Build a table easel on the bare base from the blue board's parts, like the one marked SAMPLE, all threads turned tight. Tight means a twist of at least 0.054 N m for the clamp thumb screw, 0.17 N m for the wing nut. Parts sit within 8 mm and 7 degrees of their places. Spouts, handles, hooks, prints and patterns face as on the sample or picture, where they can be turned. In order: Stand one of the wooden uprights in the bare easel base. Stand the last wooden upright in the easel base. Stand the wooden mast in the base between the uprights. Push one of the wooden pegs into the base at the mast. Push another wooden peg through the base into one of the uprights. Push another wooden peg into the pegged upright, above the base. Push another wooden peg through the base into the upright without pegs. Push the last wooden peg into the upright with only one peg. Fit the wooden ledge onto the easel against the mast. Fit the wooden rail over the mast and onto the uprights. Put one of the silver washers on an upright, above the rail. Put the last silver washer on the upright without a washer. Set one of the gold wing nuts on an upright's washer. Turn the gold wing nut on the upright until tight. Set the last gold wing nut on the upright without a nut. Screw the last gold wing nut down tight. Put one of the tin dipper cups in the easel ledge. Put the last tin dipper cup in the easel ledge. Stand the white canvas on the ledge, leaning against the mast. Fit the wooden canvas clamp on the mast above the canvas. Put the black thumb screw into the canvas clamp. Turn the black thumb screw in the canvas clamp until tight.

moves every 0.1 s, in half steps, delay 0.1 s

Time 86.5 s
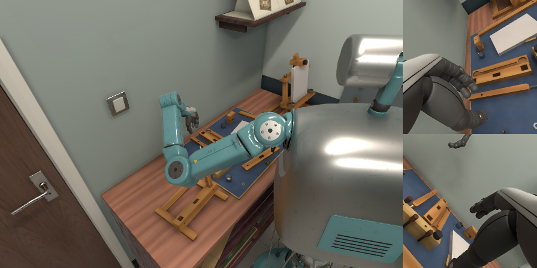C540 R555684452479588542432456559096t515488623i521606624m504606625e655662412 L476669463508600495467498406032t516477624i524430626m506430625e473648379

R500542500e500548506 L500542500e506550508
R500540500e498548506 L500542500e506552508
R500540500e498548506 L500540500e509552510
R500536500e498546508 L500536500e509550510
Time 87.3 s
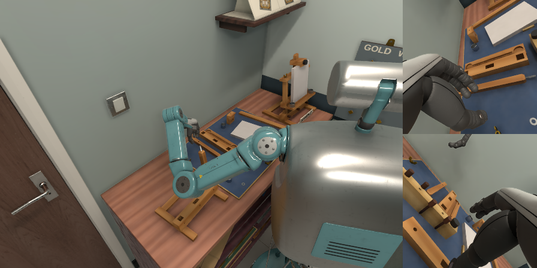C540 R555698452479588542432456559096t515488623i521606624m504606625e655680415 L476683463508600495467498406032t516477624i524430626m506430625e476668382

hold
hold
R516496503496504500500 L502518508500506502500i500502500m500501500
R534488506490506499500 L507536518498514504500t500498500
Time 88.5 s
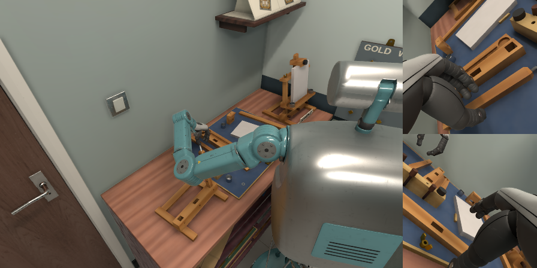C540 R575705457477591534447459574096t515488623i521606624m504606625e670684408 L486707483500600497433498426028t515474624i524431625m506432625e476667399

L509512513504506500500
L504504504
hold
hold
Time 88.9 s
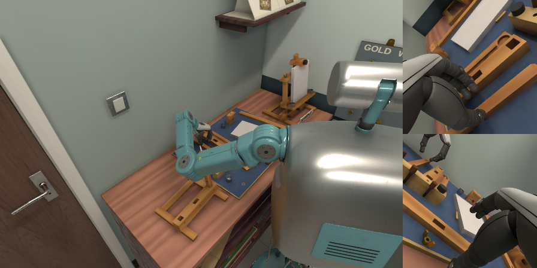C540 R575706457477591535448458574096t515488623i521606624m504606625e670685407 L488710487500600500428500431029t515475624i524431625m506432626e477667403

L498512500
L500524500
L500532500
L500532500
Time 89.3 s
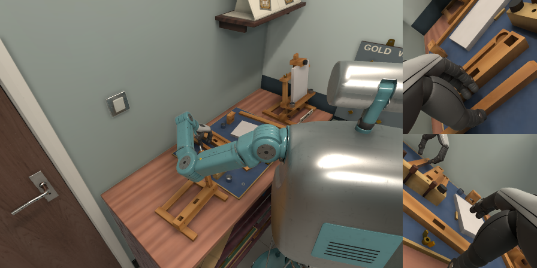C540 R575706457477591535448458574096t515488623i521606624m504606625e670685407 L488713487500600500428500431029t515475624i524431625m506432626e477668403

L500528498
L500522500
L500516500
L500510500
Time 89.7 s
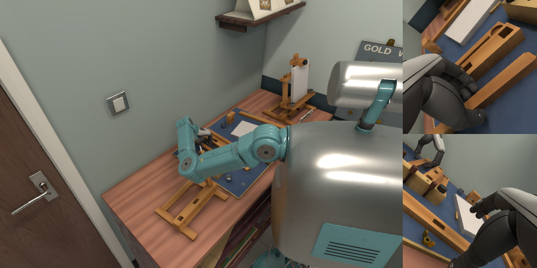C540 R575706457477591535448458574096t515488623i521606624m504606625e670685407 L488719487500600500428500431028t515475624i524431625m506432626e479671403

L500506500
hold
Lm500499499
hold
Lt500497500i500502500m500503500
Lt500495500i500504500m500504500
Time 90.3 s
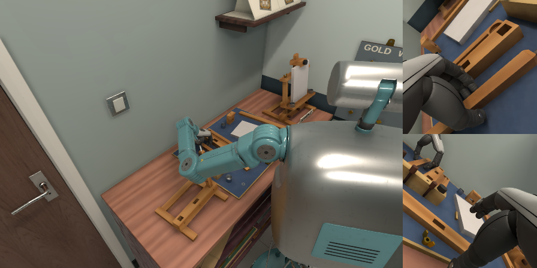C540 R575706457477591535448458574096t515488623i521606624m504606625e670685407 L488720487500600500428500431028t515475624i524431625m506432625e479671403

hold
Lt500496500i500504500m500505500
Lt500496500i500504500m500504500
Li500504500m500504500
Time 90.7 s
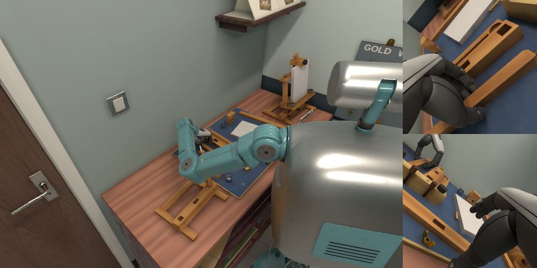C540 R575706457477591535448458574096t515488623i521606624m504606625e670685407 L488720487500600500428500431020t515471624i524435625m506436625e479671403

Lt500501500i500504500m500499500
Lt500499500i499500500m500501500
Lt501490497i499503499m500504498
Lt502480493i498507497m500509496
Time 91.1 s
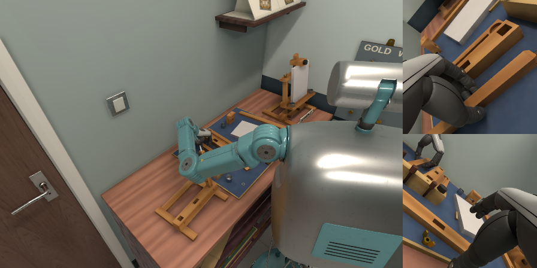C540 R575706457477591535448458574096t515488623i521606624m504606625e670685407 L488720487500600500428500431018t515471625i524438625m506438625e479671403

Lt503474491i498511496m500512495
Lt502477491
Lt502478492i499511496m499512495
hold
hold
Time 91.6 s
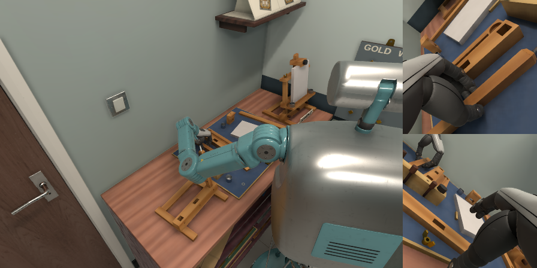C540 R575706457477591535448458574096t515488623i521606624m504606625e670685407 L488720487500600500428500431014t515467624i523438625m507438625e479671403

L500490500
L500478500
L500460500
L500446498
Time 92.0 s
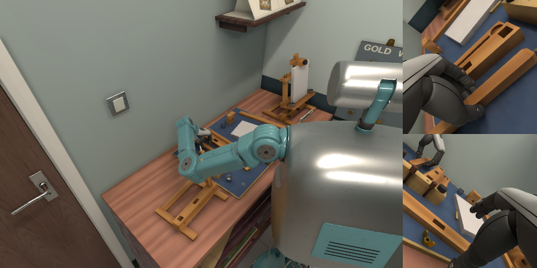C540 R575706457477591535448458574096t515488623i521606624m504606625e670685407 L488718487500600500428500431014t515467624i524439625m507439625e479670403

L498436494500498498500
L495430486498496498500
L488426461496488494500
L478422435493480490500
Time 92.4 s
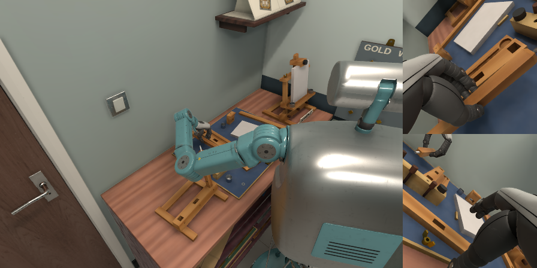C540 R575706457477591535448458574096t515488623i521606624m504606625e670685407 L487705486501600500429500430014t515467624i524439625m507439625e476666402

L473422421493478488500
L475422421491478488500
L482422431491478487500
L491422442489478485500
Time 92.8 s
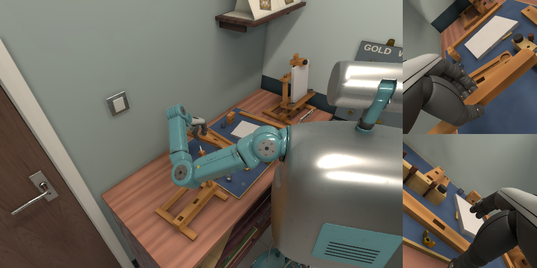C540 R575706457477591535448458574096t515488623i521606624m504606625e670685407 L483688471508600496440502420014t515467624i524439625m507439625e474666390

L508426463487480477500
L525430486484484471500
L538432504484486469500
L545432511484488467500
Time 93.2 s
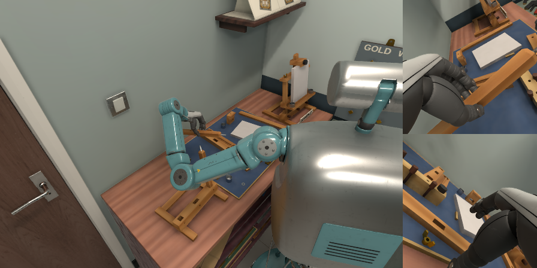C540 R575706457477591535448458574096t515488623i521606624m504606625e670685407 L485672462525596490453503412014t515467624i524439625m507439625e473664389

L547434513486488465500
L545434513486486465500
L545438513486488465500
L543442511486488469500
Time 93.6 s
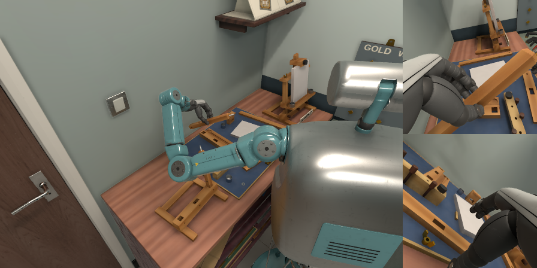C540 R575706457477591535448458574096t515488623i521606624m504606625e670685407 L495657465548586483462503407014t515467624i524439625m507439625e471660395

L533456508489490477500
L522472505493494484500
L510486503
L502494502500500496500
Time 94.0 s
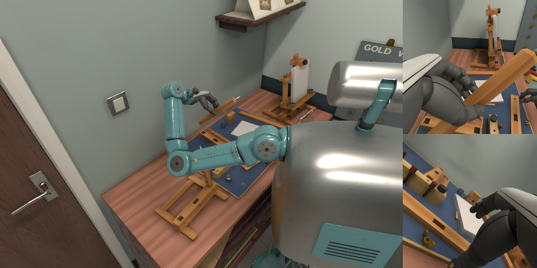C540 R575706457477591535448458574096t515488623i521606624m504606625e670685407 L503647466564574480469501405014t515467624i524439625m507439625e470657398

L500500500
hold
hold
hold
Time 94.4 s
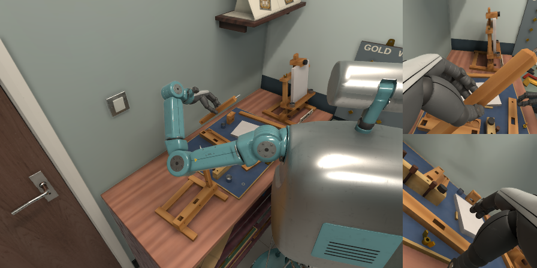C540 R575706457477591535448458574096t515488623i521606624m504606625e670685407 L503647467565573480469502405014t515467624i524439625m507439625e470657398

B499500503
B498499510
B496499521
B494499533
B492498544
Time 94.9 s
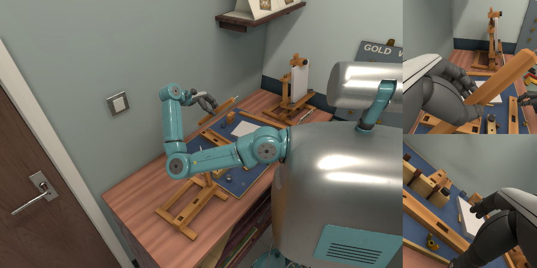C540 R572706456476591534445458573096t515488623i521606624m504606625e668685409 L500647463566573482472502404014t515467624i524439625m507439625e469657393

B490497553
B488497561
B487497567
B486497572
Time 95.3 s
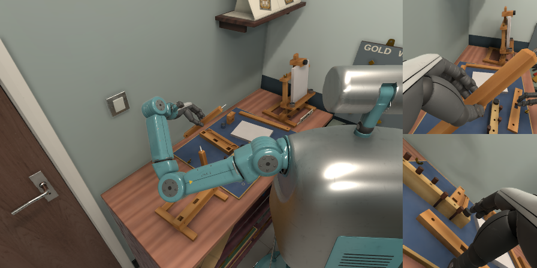C540 R557706447471591530435458563096t515488623i521606624m504606625e659685416 L485647442568573493488502401014t515467624i524439625m507439625e465657369

B486496576
B485496577
B485496577
B486496575
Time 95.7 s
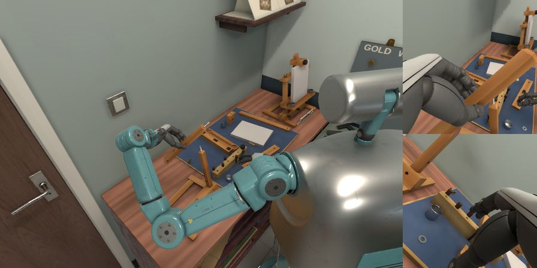C540 R538706429465591523422458547096t515488623i521606624m504606625e645685423 L469647409568573509511502401014t515467624i524439625m507439625e467657333

B487496571
B488497565
B489498558
B490498550
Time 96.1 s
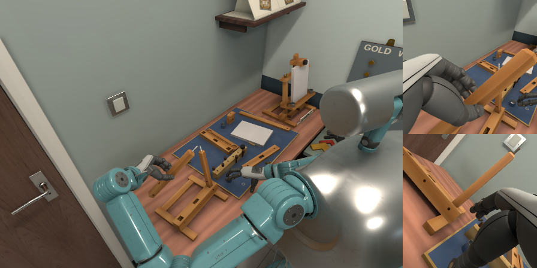C540 R524706409461591514414458528096t515488623i521606624m504606625e630685426 L461647374564573523532502405014t515467624i524439625m507439625e476658299

B492498541
B494498531
B497499520
hold
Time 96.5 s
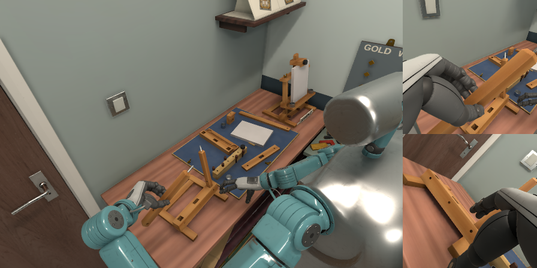C540 R518706396459591509411458517096t515488623i521606624m504606625e621685426 L460647353560573531544502410014t515467624i524439625m507439625e485658281

hold
hold
hold
hold
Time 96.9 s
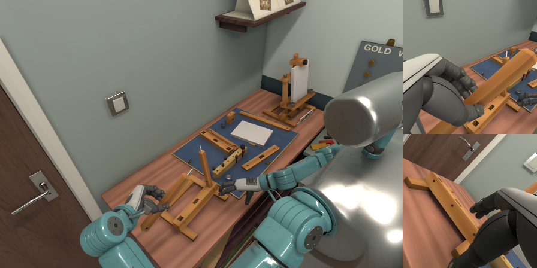C540 R517706395459591508411458516096t515488623i521606624m504606625e620685427 L460647351560573532545502411014t515467624i524439625m507439625e485657279

hold
hold
L500506504502498496500
R500502498 L499512510504494492500
L497524518507490486500
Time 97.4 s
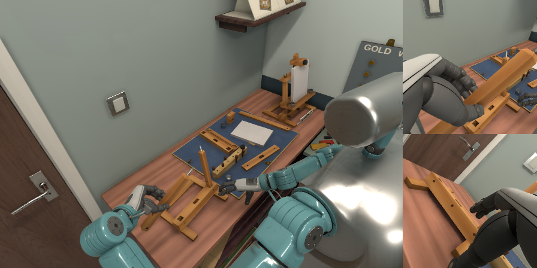C540 R517706395459591508411458516096t515488623i521606624m504606625e620685426 L460647351561573533546502411014t515467624i524439625m507439625e485658279

L495536524511486479500
L494542530515484475500
L494544532514484473500
L494546532514482473500
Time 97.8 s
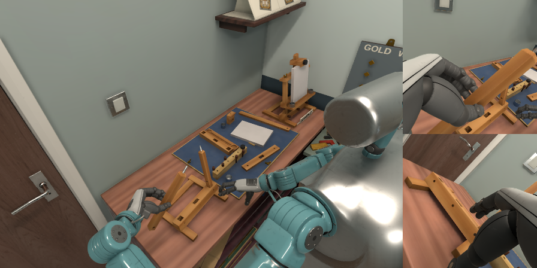C540 R517707394459591509411458516096t515488623i521606624m504606625e620685426 L460653356567561543554501416014t515467624i524439625m507439625e489664280

L496548532514482473500
L496546532514482473500
L496546534514482471500t501478492i498510497
L496546534514482473500
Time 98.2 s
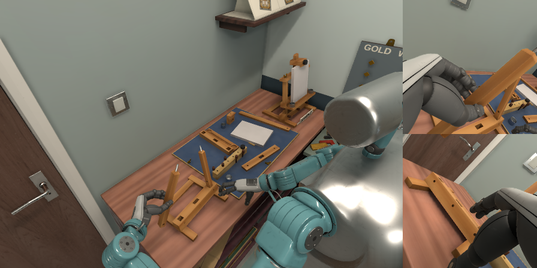C540 R517707394459591509410458516096t515488623i521606624m504606625e620685426 L459663364571541557564497423014t515467624i524439625m507439625e495673282

L496548534514482473500
L498546532514482473500
L498546532514482473500
L498544532512482473500
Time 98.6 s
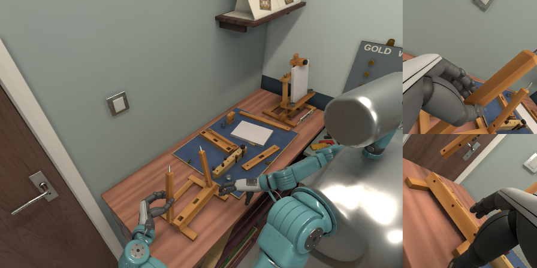C540 R517707394459591509410458516096t515488623i521606624m504606625e620685426 L458672372569520570572491431014t515467624i524439625m506439625e502682286

L498540530511484475500
L497530522509488483500
L499518514505492490500
L500508506
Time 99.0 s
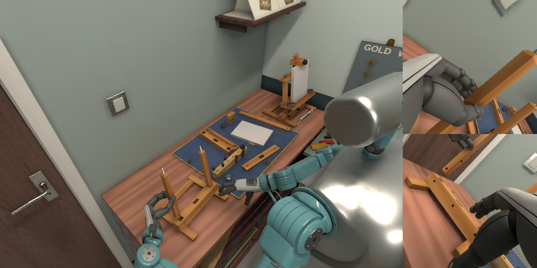C540 R517707394459591509411458516096t515488623i521606624m504606625e620685426 L457679378562502578577484439014t515467624i524439625m506439625e508689291

hold
L500500500500500500500
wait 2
L502504498
L502508498500498500500
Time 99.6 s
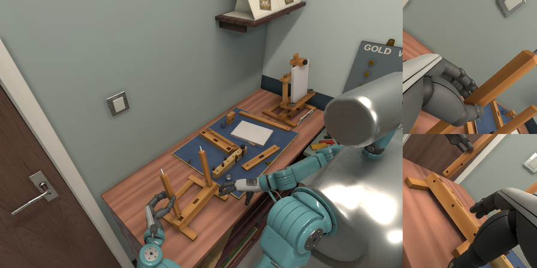C540 R517707394459591508411458516096t515488623i521606624m504606625e620685426 L457680379561500579578483440014t515467624i524439625m506439625e509690292

L504516498
L506520498500496500500
L506520498
L504516498
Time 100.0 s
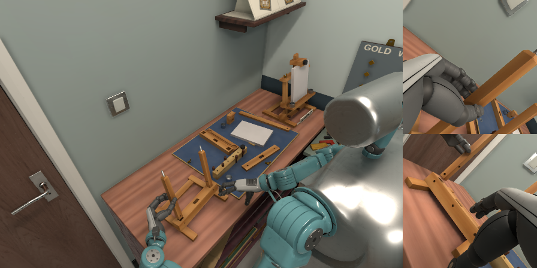C540 R517707394459591508410458516096t515488623i521606624m504606625e620685426 L458683379560500580579482441014t515467624i524439625m506439625e511691292

L502516498
R498500500 L502514498
L502514500
L502514500
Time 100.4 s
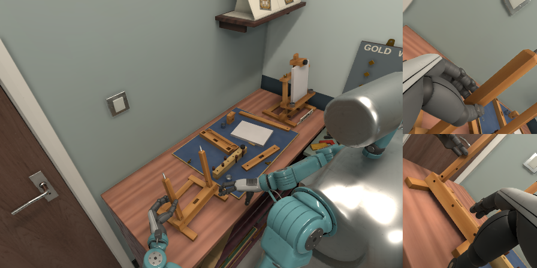C540 R517707394459591509411458516096t515488623i521606624m504606625e620685426 L458686378559500581579483442014t516467624i524438625m507439625e513691292

hold
R500500500
hold
hold
L506508494502500506500
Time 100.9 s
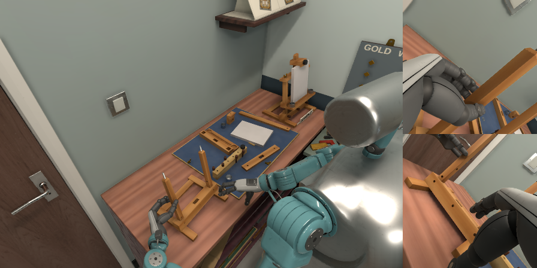C540 R517707394459591508411458516096t515488623i521606624m504606625e620685426 L458686378559500581579483442014t517467624i524438625m507439625e513692292

L512508491507500510500
L512508493506502508500t498479492m499513494
L504508498500502502500
L490512507489500489500
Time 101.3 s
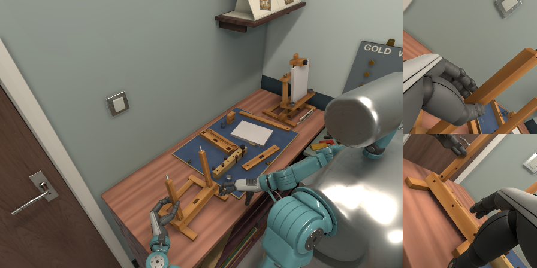C540 R517707394459591508411458516096t515488623i521606624m504606625e620685426 L460686377559499580580490441014t517467624i524438625m507439625e515693293

L483514513483500479500
L487512511485500483500
L496508504494500494500
L510506493507500510500
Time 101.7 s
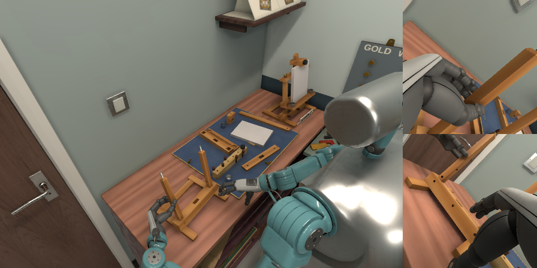C540 R517707394459591508411458516096t515488623i521606624m504606625e620685426 L457687379559500581578477442014t517467624i524438625m507439625e511691292

L519504485515500519500
L517506487511500515500
L508508496502502506500t497479492i499510497
L498508504494502494500
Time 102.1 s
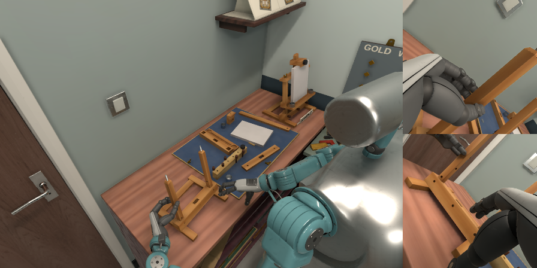C540 R517707394459591508411458516096t515488623i521606624m504606625e620685426 L460686377559499581580490441014t517467624i524438625m507439625e516693293

L492510506489500489500e483488487
L492510504
hold
hold
